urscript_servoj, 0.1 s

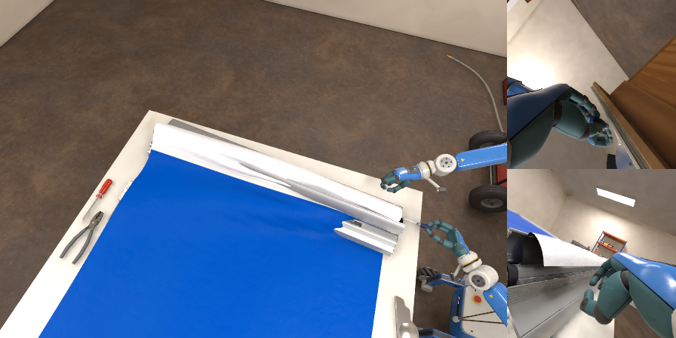R joints 69 30 -77 46 -22 4 120, 826 -46 67, 39 44 -81, 79 28 54, 2, tips 18 34 106, 18 60 108, 7 43 74. L joints 14 21 -37 93 4 -2 -71, 625 9 18, 100 -4 2, 4 100 3, 8, tips 15 -36 125, 24 -59 125, 7 -57 125. Torso joints 662. Base. Camera 1073 708 1161, 19 -49 -85, -91 -41 4
servoj([1.2027, 0.5298, -1.3431, 0.8081, -0.3770, 0.0753, 2.0916]) # right
rq_move(249) # right
set_thumb([0.018, 0.034, 0.106]) # right
set_index([0.018, 0.060, 0.108]) # right
set_middle([0.007, 0.043, 0.074]) # right
servoj([0.2515, 0.3628, -0.6490, 1.6295, 0.0662, -0.0311, -1.2332]) # left
rq_move(235) # left
set_thumb([0.015, -0.036, 0.125]) # left
set_index([0.024, -0.059, 0.125]) # left
set_middle([0.007, -0.057, 0.125]) # left
set_torso([0.662])
set_base([0.000, 0.000, 0.0000])

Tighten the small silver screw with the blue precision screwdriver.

servoj([1.2023, 0.5266, -1.3412, 0.8017, -0.3775, 0.0785, 2.0904]) # right
servoj([0.1695, 0.1411, -0.5303, 1.3976, 0.1714, 0.4403, -1.1064]) # left
rq_move(255) # left
set_thumb([0.017, -0.045, 0.121]) # left
set_index([0.023, -0.053, 0.123]) # left
set_middle([0.006, -0.056, 0.125]) # left
set_base([0.000, 0.000, 0.0002])
